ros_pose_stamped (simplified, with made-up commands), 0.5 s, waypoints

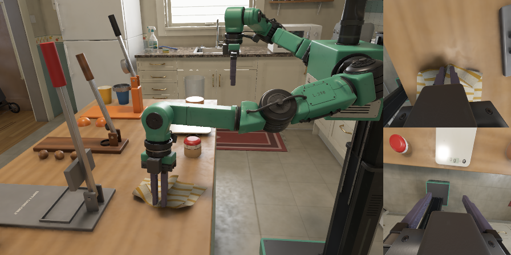R 399 -132 220, 0 0 -100, 0 -100 0, 80. L 599 363 15, 2 14 -99, 99 -15 0, 13. Camera 445 932 485, 10 -91 -41, -99 -10 -2
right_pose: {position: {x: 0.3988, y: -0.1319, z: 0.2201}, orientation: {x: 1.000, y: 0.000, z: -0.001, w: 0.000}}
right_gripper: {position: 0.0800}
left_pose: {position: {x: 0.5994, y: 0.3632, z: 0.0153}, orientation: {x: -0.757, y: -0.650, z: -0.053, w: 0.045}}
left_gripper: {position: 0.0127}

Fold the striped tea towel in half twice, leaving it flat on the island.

right_pose: {position: {x: 0.3996, y: -0.1321, z: 0.2198}, orientation: {x: 1.000, y: 0.000, z: 0.000, w: 0.000}}
left_pose: {position: {x: 0.5998, y: 0.3631, z: 0.0114}, orientation: {x: -0.757, y: -0.650, z: -0.053, w: 0.045}}
left_gripper: {position: 0.0055}
